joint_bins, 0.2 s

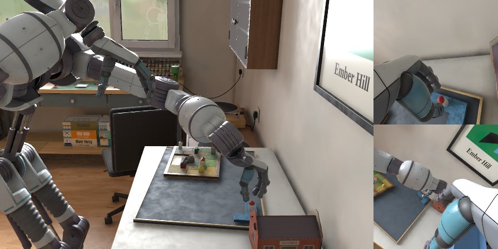R joints 95 82 -36 137 -89 88 -140, 484 -308 449, 1 1 -100, 97 25 1, 119, tips 21 -14 152, 30 130 154, 6 130 155. L joints 99 -10 -86 47 39 -94 104, 875 -183 85, 0 0 -100, -69 -73 0, 35, tips 21 -30 153, 33 -85 155, 9 -86 154. Torso joints 480. Camera 820 -1334 716, -14 94 -32, 99 15 1

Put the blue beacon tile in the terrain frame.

128 129 128 128 128 127 127 255 128 128 128 128 128 128 128 128 128 124 126 127 123 125 132 128 52 129 122 128 128 133 128 128 133 128 128
